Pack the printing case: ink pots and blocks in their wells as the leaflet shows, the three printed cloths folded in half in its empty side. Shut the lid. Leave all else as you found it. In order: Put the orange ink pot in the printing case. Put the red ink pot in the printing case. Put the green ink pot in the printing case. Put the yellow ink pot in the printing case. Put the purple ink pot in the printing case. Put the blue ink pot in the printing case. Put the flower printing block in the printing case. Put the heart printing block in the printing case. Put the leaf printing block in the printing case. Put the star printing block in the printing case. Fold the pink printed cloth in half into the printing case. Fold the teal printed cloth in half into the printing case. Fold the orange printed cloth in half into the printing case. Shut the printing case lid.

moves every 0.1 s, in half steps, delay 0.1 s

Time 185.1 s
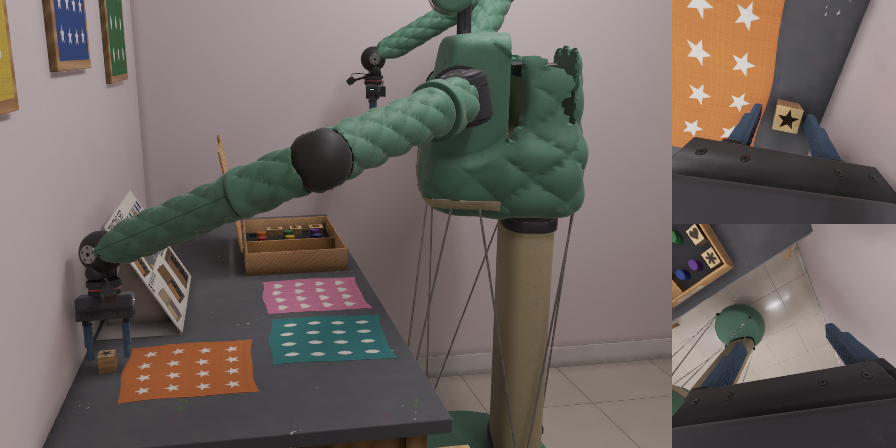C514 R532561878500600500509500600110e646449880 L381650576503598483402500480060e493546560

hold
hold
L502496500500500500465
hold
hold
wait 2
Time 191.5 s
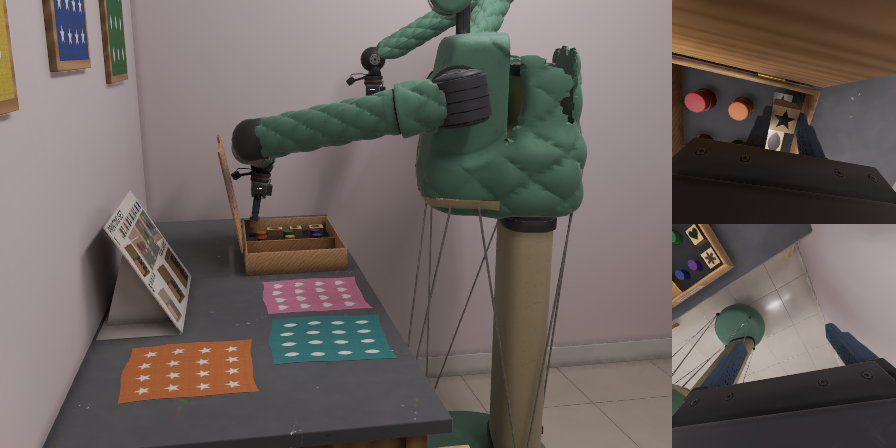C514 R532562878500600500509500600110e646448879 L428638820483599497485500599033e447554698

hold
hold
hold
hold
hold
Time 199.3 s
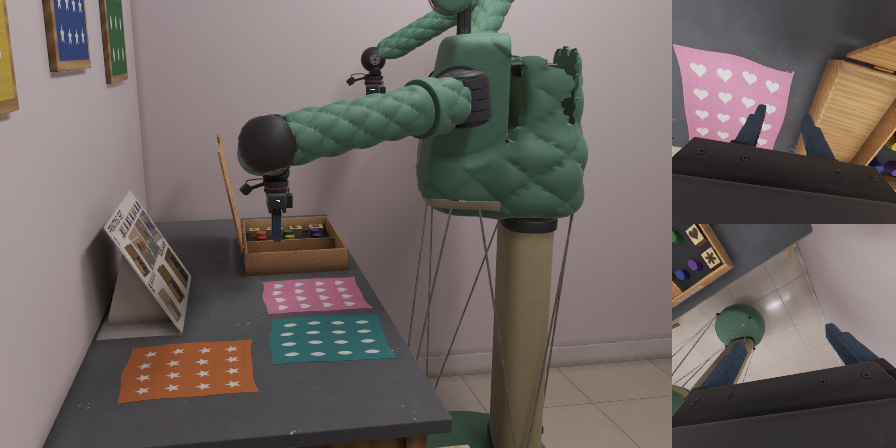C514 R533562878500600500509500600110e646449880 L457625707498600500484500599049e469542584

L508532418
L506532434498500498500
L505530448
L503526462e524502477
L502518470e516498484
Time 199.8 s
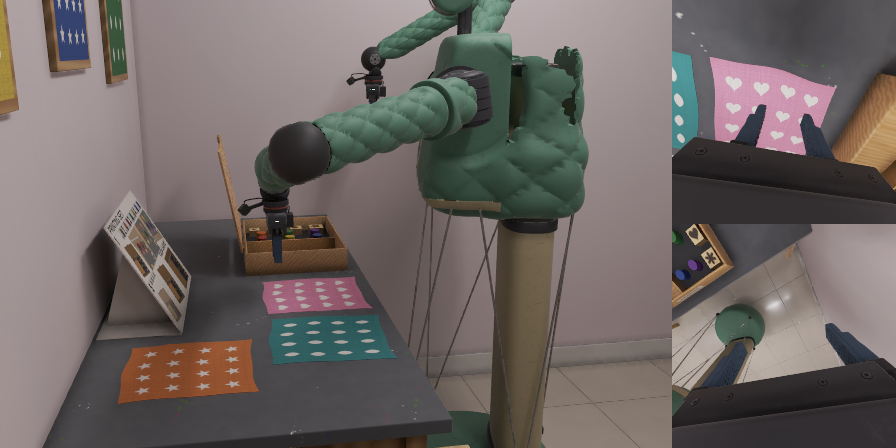C514 R533562878500600500509500600110e646449880 L459633687500600500485500599049e484544568

L501510480
hold
hold
hold
L502498498
hold
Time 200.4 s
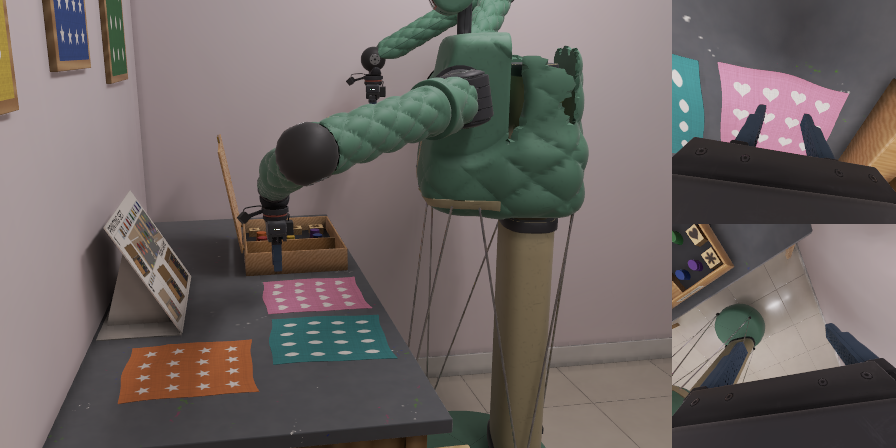C514 R532562878500600500509500600110e645449880 L459636682500600500484500599049e487544565

L502500498
hold
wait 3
R503498496
R503502496
R501506496498500500500e489512519
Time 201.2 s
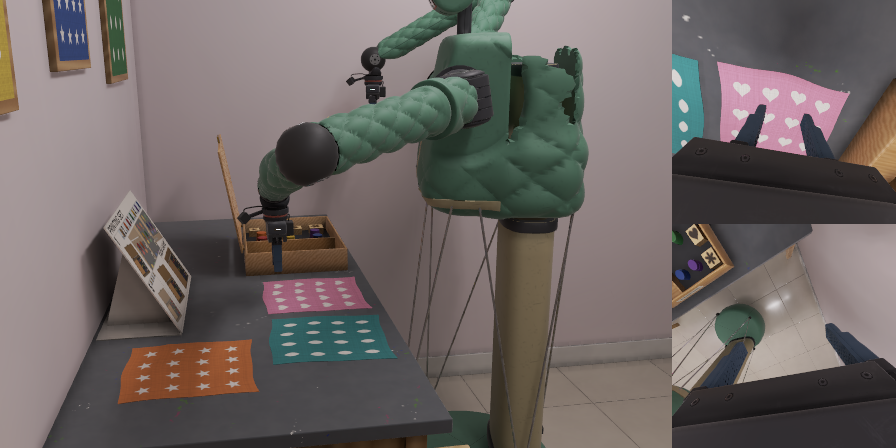C514 R532562878500600500509500600110e645449880 L459637682500600500484500599049e487544565

R499508494498502500500e491520523
R499510494498502500500e490522525
R499514492496502499500e488524527
R499518490496502499500e488528529
R498520488496502499500e487534533
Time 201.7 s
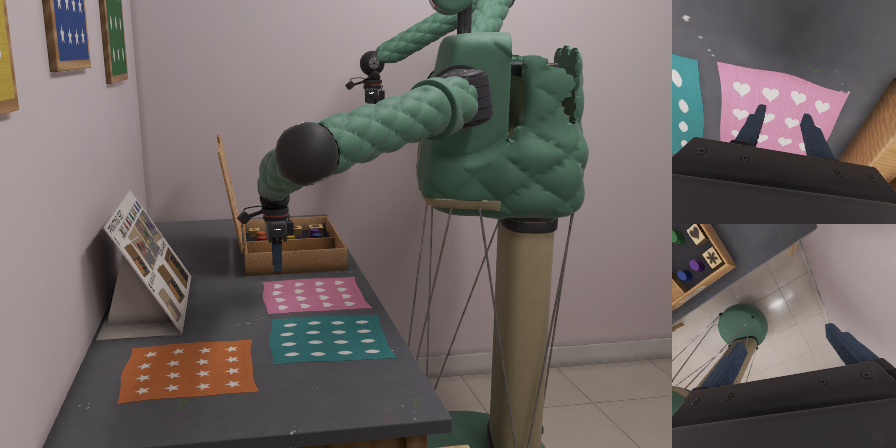C514 R532566877500600497511503599110e645453884 L459637682500600500484500599049e487544565

R494522485494502501500e485538534
R494526485494502499500e484542538
R494528483494502499500e482548540
R491530480494502499500e480550542
R491532478494502499500e476554543
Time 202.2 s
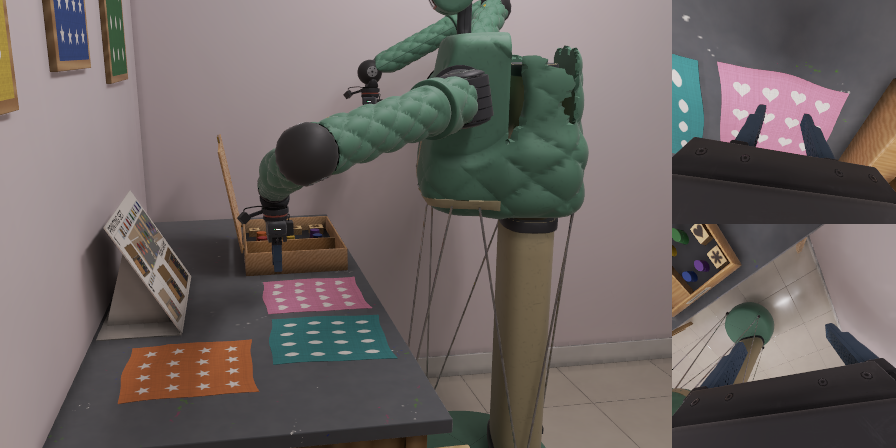C514 R530574873501600491513509599110e643464892 L459637682500600500484500599049e487544565

R490534474494502499500e474558543
R486536470492502499500e469564544
R484536469492502499500e467566544
R483536467494500497500e463566545
R483536463494500497500e457572544
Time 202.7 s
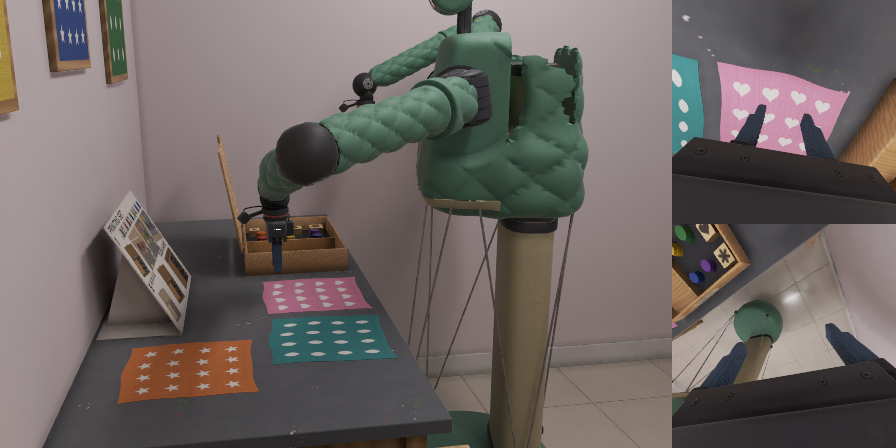C514 R525584866502599484515515598110e638479902 L459636682500600500484500599049e487544565

R482538459494500497500e457574542
R478538454494500499500e450574539
R477536452494500497500e444578538
R475534450494498497500e440578538
R475534448494498497500e435578533
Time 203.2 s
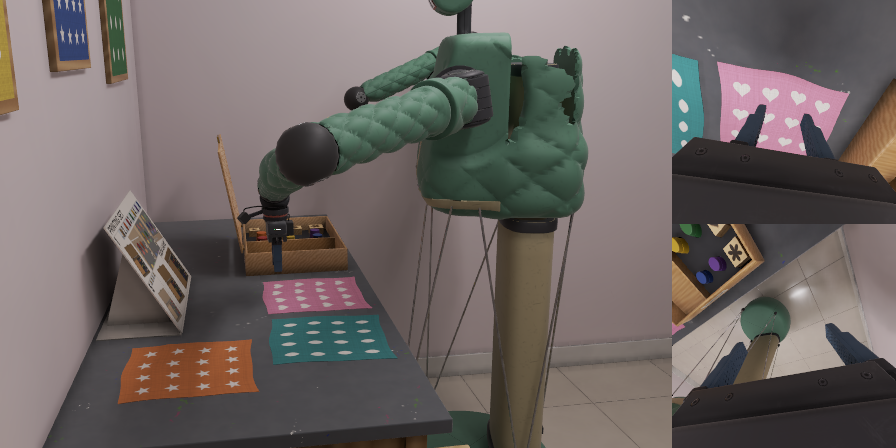C514 R519595854505598479515520597110e627497913 L459637682500600500484500599049e487544565

R476534446496498497500e435574531
R474532440496496497500e427576528
R474528440496496497500e426570524
R474526440498496498500e420570519
R473524437498494500500e415566514
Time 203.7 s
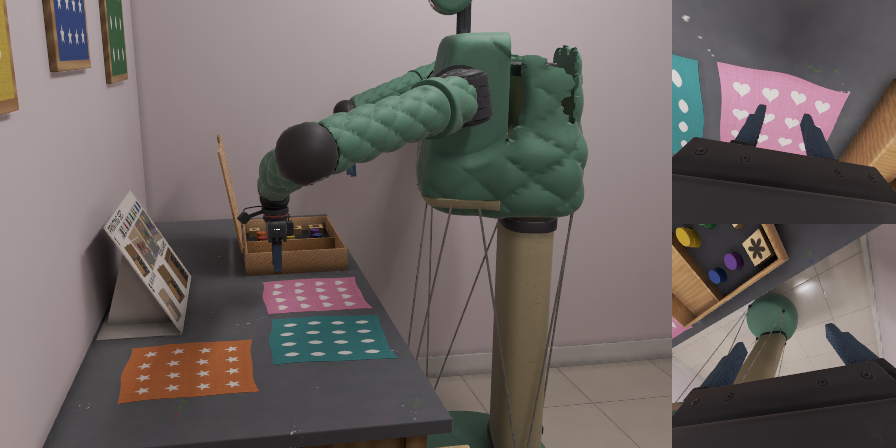C514 R511605839509597475513524596110e610516920 L459637682500600500484500599049e487544565

R475524434500494500500e412564509
R477520436500496498500
R475518436500494498500
R477516434502494500500e405552498
R479514434502494500500e404546492
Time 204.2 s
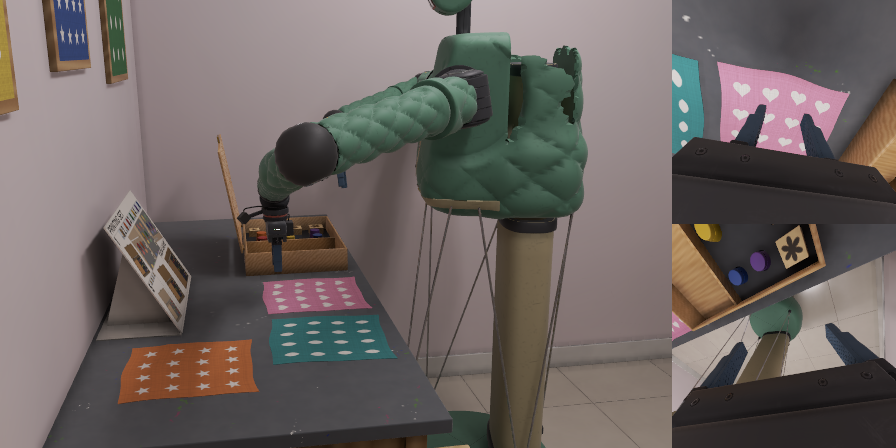C514 R504612822512596476508523597110e588533922 L459637682500600500484500599049e487544565

R479510434504494501500e400540490
R483510437504494501500e403538484
R483508439504492503500e410536483
R485506439504492503500e406532476
R486504441506494503500e407526474
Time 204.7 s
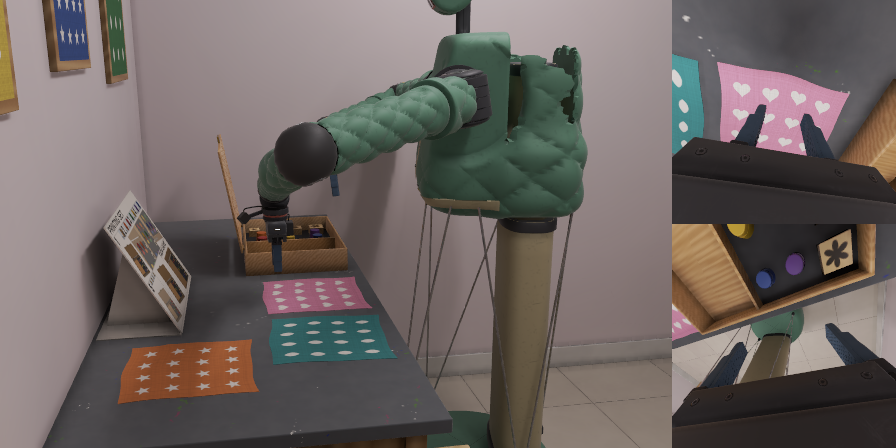C514 R498615804512597480501520598110e563543919 L459637682500600500484500599049e487544565

R486504443506494503500e407518472
R488502444506494503500e409514471
R489500448507494505500e417512472
R493500450507494505500e420510468
R494500455505494505500e428510467
